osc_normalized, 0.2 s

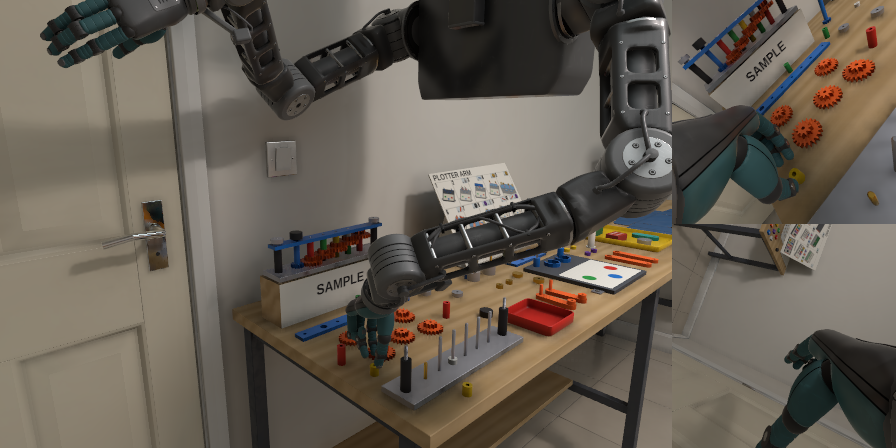R 744 -135 534, 53 -72 -44, 75 64 -15, 96, tips 15 -12 123, 21 106 124, 4 106 125, -13 107 122. L 403 49 40, 0 0 -100, 33 94 0, 23, tips 15 -28 124, 24 -66 126, 6 -66 126, -10 -40 66. Base. Camera 923 579 451, -62 -75 -23, -77 64 -2

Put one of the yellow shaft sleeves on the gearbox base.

[0.000, 0.000, 0.000, 0.000, 0.000, 0.000, -1.00, 0.000, 0.000, 0.000, 0.000, 0.000, 0.000, 0.000, 0.000, 0.000, 0.000, 0.000, 0.000, 0.002, 0.001, -0.063, 0.000, 0.000, 0.000, 0.52, 0.000, 0.000, 0.000, 0.000, 0.000, 0.000, 0.000, 0.000, 0.000, 0.000, 0.000, 0.000, 0.000, 0.000, 0.000]
